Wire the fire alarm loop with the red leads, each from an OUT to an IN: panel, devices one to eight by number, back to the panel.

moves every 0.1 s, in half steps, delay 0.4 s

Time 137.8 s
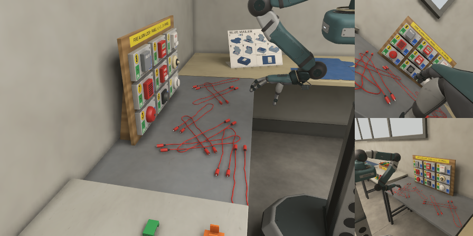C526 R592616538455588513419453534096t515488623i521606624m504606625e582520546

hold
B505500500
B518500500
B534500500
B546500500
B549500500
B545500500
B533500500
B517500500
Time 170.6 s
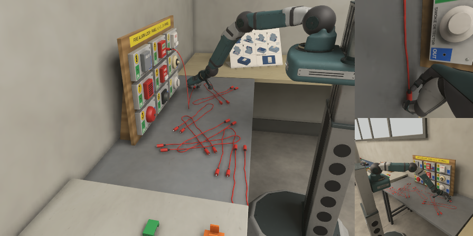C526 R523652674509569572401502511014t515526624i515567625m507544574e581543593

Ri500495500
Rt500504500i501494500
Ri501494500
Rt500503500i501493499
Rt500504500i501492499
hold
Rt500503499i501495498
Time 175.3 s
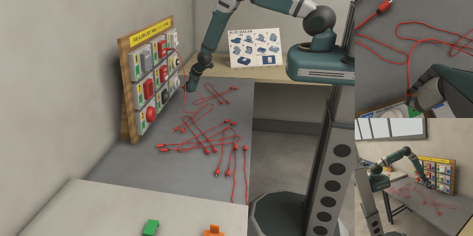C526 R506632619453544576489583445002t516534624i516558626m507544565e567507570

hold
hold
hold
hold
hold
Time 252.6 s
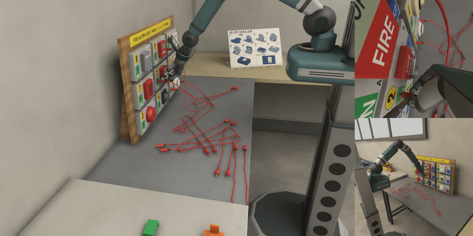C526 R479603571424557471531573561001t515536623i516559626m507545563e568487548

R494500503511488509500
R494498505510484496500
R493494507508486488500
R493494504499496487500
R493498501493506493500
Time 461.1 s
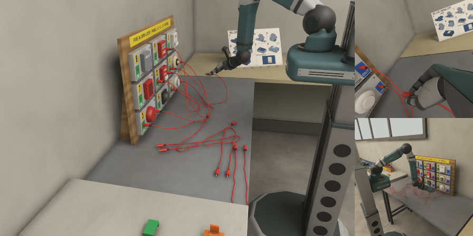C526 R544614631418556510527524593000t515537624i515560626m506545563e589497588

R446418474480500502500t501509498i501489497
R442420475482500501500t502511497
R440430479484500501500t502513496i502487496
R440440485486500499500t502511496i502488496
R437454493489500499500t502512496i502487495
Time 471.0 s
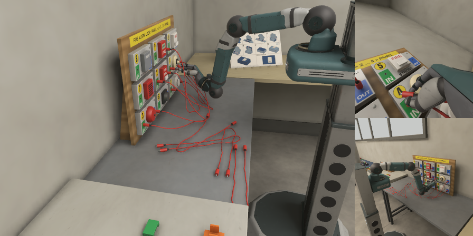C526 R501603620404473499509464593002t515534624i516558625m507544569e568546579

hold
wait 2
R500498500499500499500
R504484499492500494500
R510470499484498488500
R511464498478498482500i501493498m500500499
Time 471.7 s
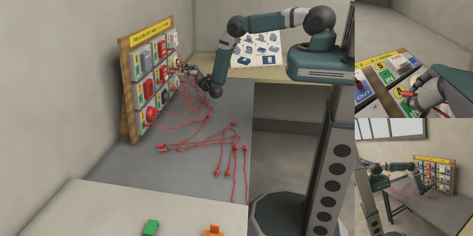C526 R501603620404473499509464593002t516535624i516559625m507544566e568546579

R510464496476498476500t501508498i501492498m500501498
R507464496472498472500t501510497i501490497
R506464497467500470500t501511497i501489497
R504464499466500469500t502512496i502488496m500500499
R504464499467500467500t502514495i502487495
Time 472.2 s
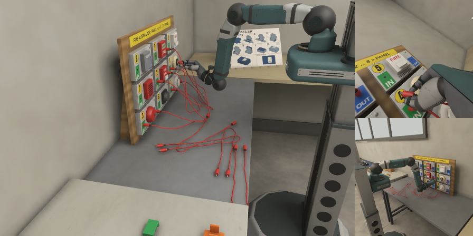C526 R502598620402481501506474596002t516535624i516559625m507544565e567532580

R504464499467500467500
R503464500466502469500
R500464503465502467500t502513496
R496466504465502467500
R491466505466504469500
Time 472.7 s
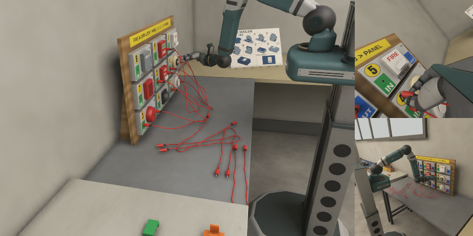C526 R504589620401513502503506600001t515535624i516558625m507545563e573502576

R487466507466504469500
R483466508466504469500
R478466509463506469500
R477466510463508469500
R480470510469508472500
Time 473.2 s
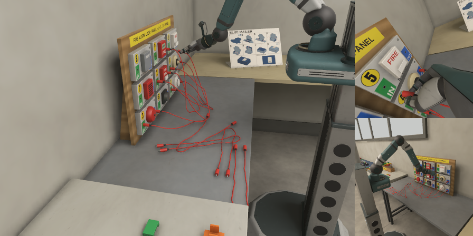C526 R503581620408540496511536593001t515535624i516558625m507545563e585479566

R490480507481504482500
hold
Rt502511497i502489497
Rt501507498i501494498
Rt501506499i501495499
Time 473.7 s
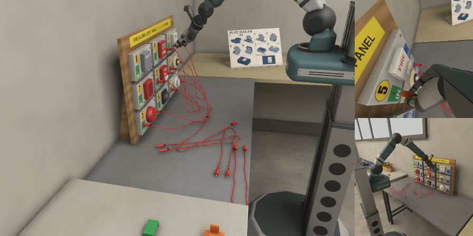C526 R499573622420559486528556578001t515535624i516558625m507545563e589473562

Rm500500501
R500500500499500499500t501506498
Ri501493498
hold
hold
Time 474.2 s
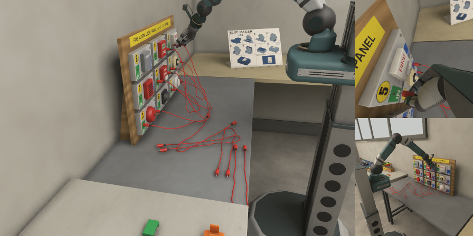C526 R498572622422561485530557576002t515535624i516559626m507545563e589473563

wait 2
R492500500497498497500
R486500499495498494500
R482502501495498494500
R484502501495498494500
R490500501
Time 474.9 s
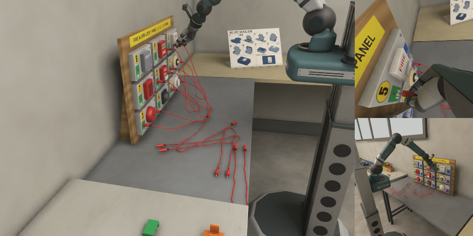C526 R498572622422561485531558576002t516535624i516559626m507545564e589473563

R497500500499500499500
hold
hold
hold
hold
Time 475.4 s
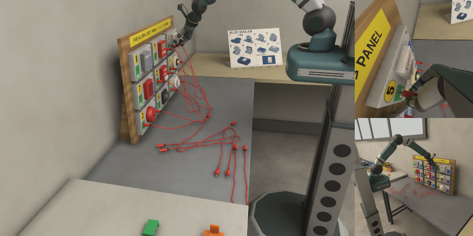C526 R495573622426565481533559574002t516535624i516559626m507545564e586476564

hold
hold
hold
hold
R497498500499500499500
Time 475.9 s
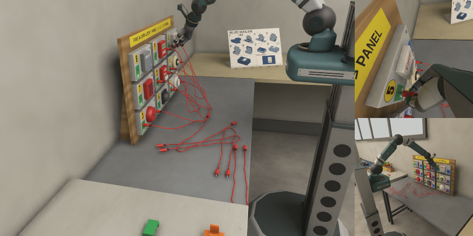C526 R495573622426565481533559574002t516535624i516559626m507545564e586476564

R496498501497500497500
R494498503
R496500501
hold
R497500500499502501500
R496500501499504501500
R497500500500502503500
R497502500505498506500t502506498i501491497
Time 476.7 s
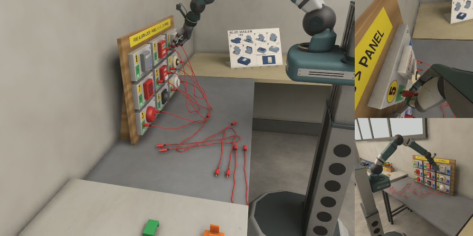C526 R494573623427565480534559573002t515535624i516559626m507545564e585477564

R499500501508496506500t502508498i501490497
R499498501504492499500t503509497i502489496m500500499
R497496503499490490500t502511497i502488496
R496498504496496490500t502512496i502487495
R496500501493504495500t502513496i502486495
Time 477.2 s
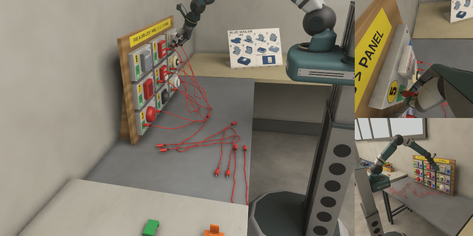C526 R493573623425564482533560573002t515535624i516559626m507545564e585477564

R499502499499504501500
R499502499503502506500
hold
R497500500501500501500
hold
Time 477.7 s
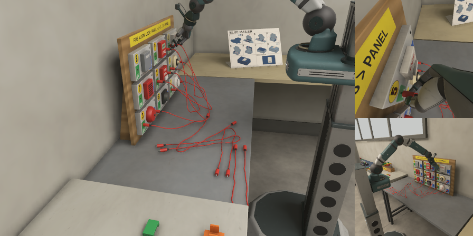C526 R493572623429567479533559574001t515535624i516558625m507545563e585478565

hold
R497502500498506504500
R497504500497512508500
R496500501497502500500
R494496503501490489500
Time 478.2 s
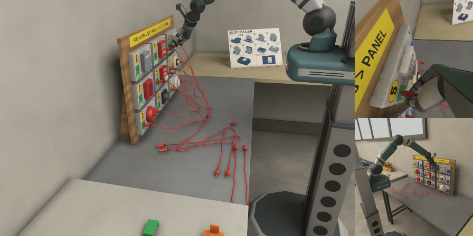C526 R493572623427565480532559574001t515535624i516558625m507545563e585477564

R496498504506486495500
R497502503513488505500
R497504497512498513500
R497504497505508517500
R496502498494514508500
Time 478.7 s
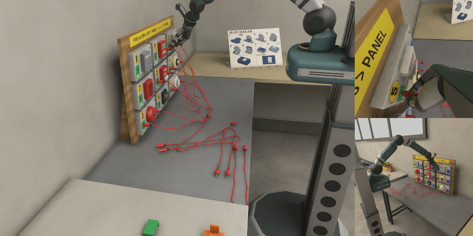C526 R493572623428566480533559574001t515535624i516558625m507545563e585478564

R494500500487514498500
R494498503491504490500
R494496503495492486500
R496496504503488492500
R497500503508490500500
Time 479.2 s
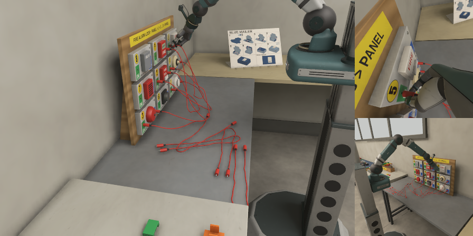C526 R493573623422561484531559574001t515535624i516558625m507545563e586476564

R497502500505498506500
R496502498500504506500
R496502498498504504500
hold
hold
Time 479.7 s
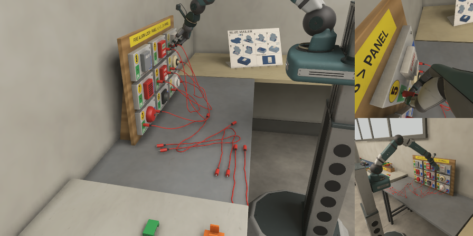C526 R493572623426565480530557576001t515535624i516558625m507545563e585477564

Rt503509497i502490496
R499500501500500500500t501503499i501496499
Rt500499500i500501500
R500500500t500497500i499503500
R504504499504500504500t500496500i499504500
R513508496507500507500
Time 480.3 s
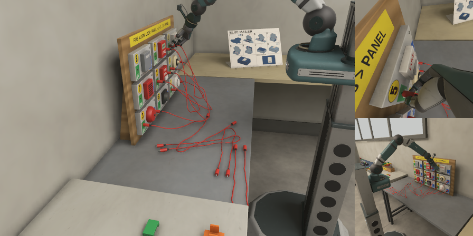C526 R493573623425563482531558575001t515535624i516558625m507545563e585477564

R520508495508500509500
R522504494508502512500i500501500m500500502
R516504496507502510500t500499500m500500504
R509502498505500506500m500499504
R504502499m499499507
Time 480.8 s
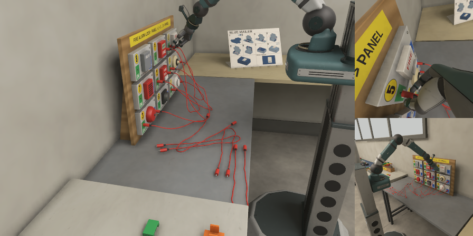C526 R494574623422561484528557577008t515531624i515563626m507545563e586476564

Rm499500505
hold
Rm500500502
Rm500500502
Rm500500502
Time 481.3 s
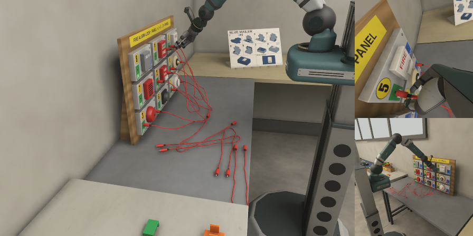C526 R497574622419557487525555580009t515530624i515564626m507544568e588474563

Rm500500502
R499502499
Rt500504501i500494500
R499502499
hold
Rt501503499i501496499
Rt501508498i501492498m500500498
R499496501t500503499i500497499m500500501
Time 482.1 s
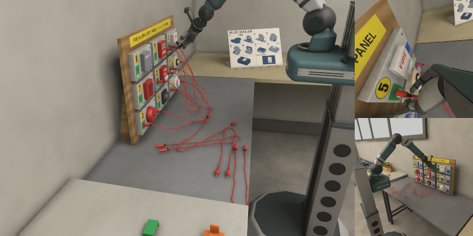C526 R497574622419557487526555580008t515530624i515563626m506544574e588474563

R496492504t501507498i501494498m500500499
R491490505t501512496i502488496m500500497
R487492504t502514495i502486494
R481494503499500501500m500500497
R477496505m500500497
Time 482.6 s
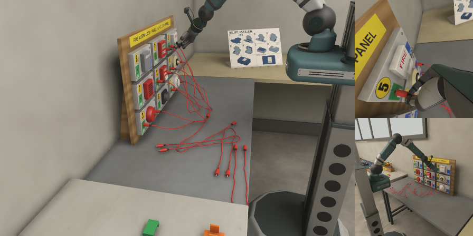C526 R497574622419557487526555580000t515536624i516556625m506544573e588474563

R476498503m500500497
R479496503m500500497
hold
Rt503510497i502488496m500500497
Rt503505499i501494498
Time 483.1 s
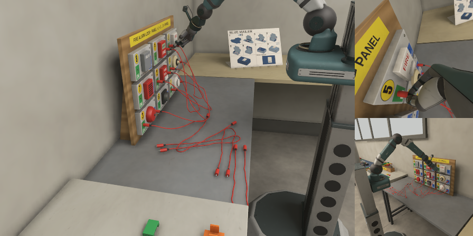C526 R496573623419557487526556579000t514538623i516556625m506544570e587475563

Rt503504499i501495499m500500499
R479498503m500500502
hold
hold
R486498502m500500502
R492500500501500501500
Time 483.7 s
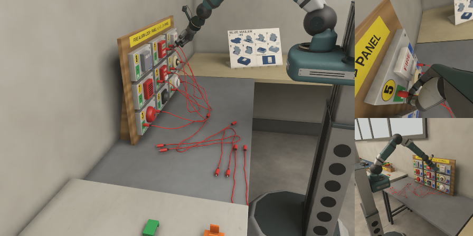C526 R495573623419557487526556579000t513538623i516557625m507544566e587475563

R497502497
R502500496t502503499i501496499
R500500497t500501500i500498500
R500500497t499499500i500501500m500500499
Rt499497500i500503500
Rt499495500i499505499
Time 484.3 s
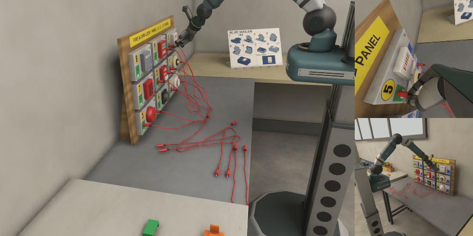C526 R495573622419557487526556579000t514538623i516557625m507544569e587474563

Rt500493500i499507499m500500502
R500500500t501494501i499506500m500499504
Rm500499505
Rt501497501
Rm500500502
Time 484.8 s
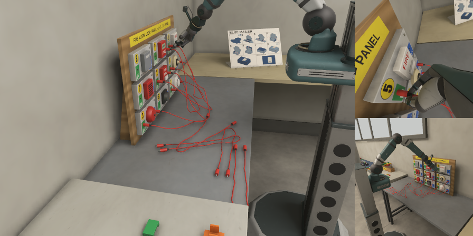C526 R496573622419557487526556579002t514535624i516560625m507544568e588474563

hold
Rm500501501
hold
R503498500
R517490501500502500500
R534482502500504500500
R554480497500506500500
R567482490500506500500
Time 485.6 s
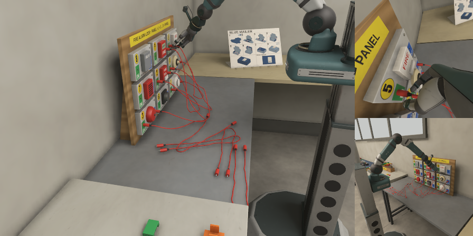C526 R496573622419557487526556579011t515528625i515566625m507544574e588474563

R576484479500506500500
R581490467501504499500
R574500451504496496500
R560510435507486493500
R540522417512474492500
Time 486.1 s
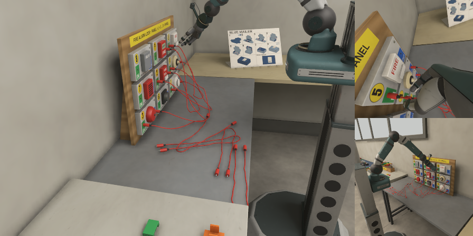C526 R507569621418556490529556578012t515528625i515566625m507544574e595468560

R527530402515466489500t500499500i500501500
R519534396516460488500
R513536393516458488500
R508536393517456489500
R502536392519454491500
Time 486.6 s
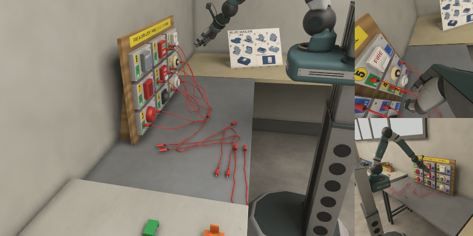C526 R525570606421560487524550584012t515528625i515566625m507544574e605459551

R498540391517452492500
R496546392517452492500
R498550391516454494500
R499554390516454494500t501499500i500501500
R501560391516452496500
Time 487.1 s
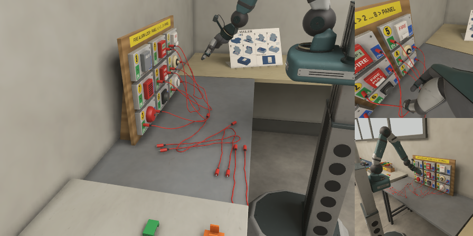C526 R529580577437571469492533594013t515527625i515566625m507544574e604458545

R503566391516454496500
R510570393514454498500
R517574395514456498500
R526580398513456499500
R534584401513456502500
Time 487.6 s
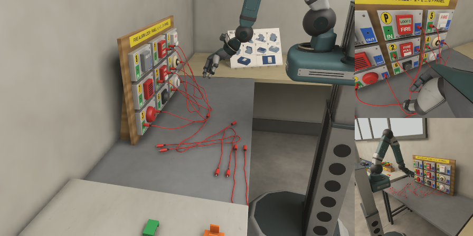C526 R530595549458581458452520586014t515527625i515567625m507544574e591464540

R551586407513458502500
R566586412513458502500
R569584421513460502500
R564578431510464502500
R552570441507470502500
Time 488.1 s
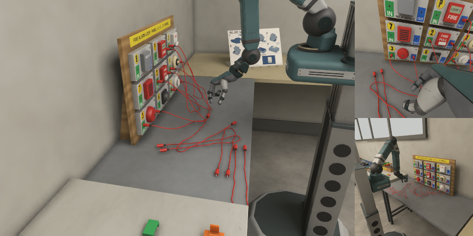C526 R537616522478587457421510561014t515526625i515567625m507544574e570481529

R540558455504476502500
R522534474
hold
hold
R499500499500500500500
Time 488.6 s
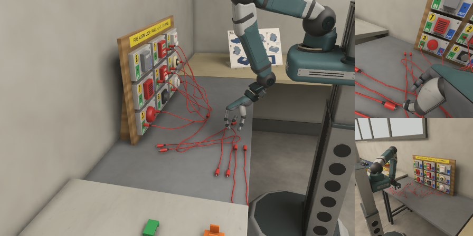C526 R554638503491592461405503530014t515526625i515567625m507544574e556508511

hold
R500500500
hold
hold
R492510485500496500500
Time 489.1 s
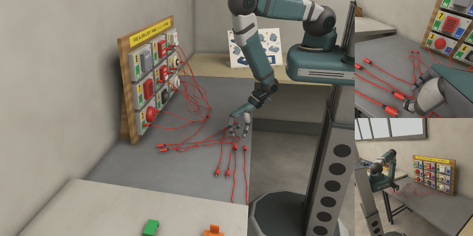C526 R557642499493592461403502524014t515526625i515567625m507544574e555514507

R484522474500492500500
R484528471500492500500
R487526477500494500500
R492524485500496500500
R496522493
R497518497
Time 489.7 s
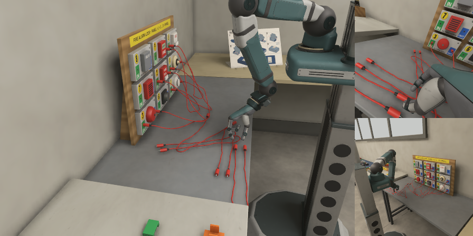C526 R556645497494592461402502522014t515526625i515567625m507544574e555516505

R499514499
R500508500
hold
hold
Rt500507499i500496500
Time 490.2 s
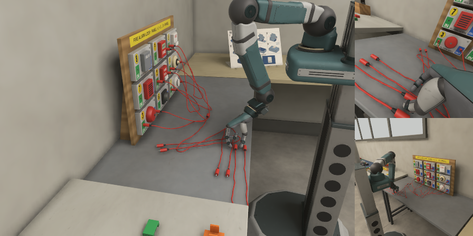C526 R553651493495592461402503518014t515526625i515567625m507544574e555521502

hold
hold
Rt499504500i500495500
Ri500495500
Rt499503500i500494500
Rt500504500i501493499
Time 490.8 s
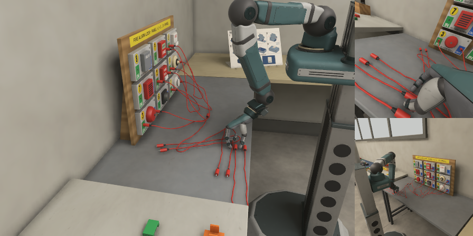C526 R553652493495592461402502518009t516531624i515566625m507544574e554522502

Rt500499500i501492499
Ri501492499
Rt500503499i500496499
Ri500497499m500500498
Rt500505499m500500497
